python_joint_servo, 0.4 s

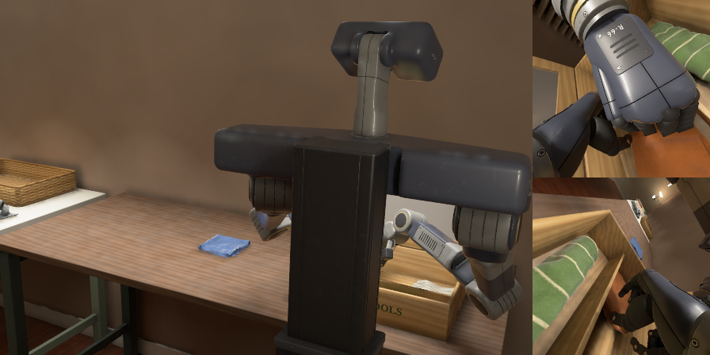R joints 1 45 -53 70 55 -56 -53, 514 142 881, 31 13 -94, -4 99 13, 18, tips 15 24 125, 15 70 126, 7 44 74, -10 40 66, -21 39 60. L joints 24 60 -59 57 72 -79 -71, 591 129 883, 12 16 -98, -2 99 16, 18, tips 15 -23 124, 16 -70 125, 6 -43 74, -10 -40 66, -22 -39 60. Torso joints 605. Base. Camera -928 -280 1538, 86 44 -25, 46 -89 2
right.servo_j([0.012, 0.782, -0.933, 1.230, 0.965, -0.970, -0.927])
right.gripper.move(0.018)
right.move_thumb(0.015, 0.024, 0.125)
right.move_index(0.015, 0.070, 0.126)
right.move_middle(0.007, 0.044, 0.074)
right.move_ring(-0.010, 0.040, 0.066)
right.move_little(-0.021, 0.039, 0.060)
left.servo_j([0.425, 1.045, -1.031, 0.990, 1.249, -1.380, -1.243])
left.gripper.move(0.018)
left.move_thumb(0.015, -0.023, 0.124)
left.move_index(0.016, -0.070, 0.125)
left.move_middle(0.006, -0.043, 0.074)
left.move_ring(-0.010, -0.040, 0.066)
left.move_little(-0.022, -0.039, 0.060)
torso.move(0.605)
base.move(0.000, 0.000, 0.000)

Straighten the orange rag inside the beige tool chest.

right.servo_j([0.013, 0.773, -0.934, 1.226, 0.964, -0.962, -0.934])
right.move_middle(0.006, 0.044, 0.073)
left.servo_j([0.420, 1.042, -1.031, 0.977, 1.249, -1.373, -1.251])
left.move_ring(-0.010, -0.041, 0.066)
left.move_little(-0.021, -0.039, 0.060)
